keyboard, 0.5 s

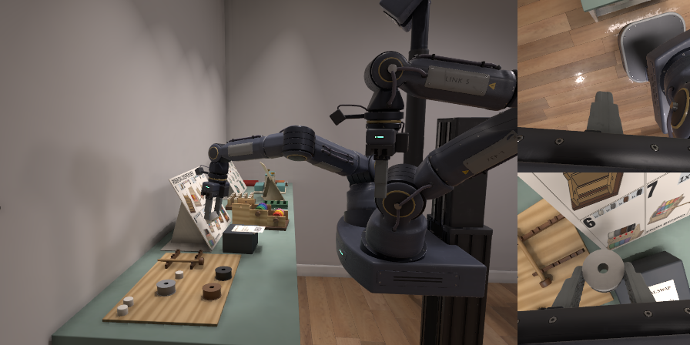R -168 308 1202, -16 99 -2, 44 9 89, 48. L 236 122 657, 0 100 0, 43 0 90, 0. Base. Camera 444, 0 13 99, 100 0 0

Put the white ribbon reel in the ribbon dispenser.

R> d41 r14 w125 k15 e25 l14 x10
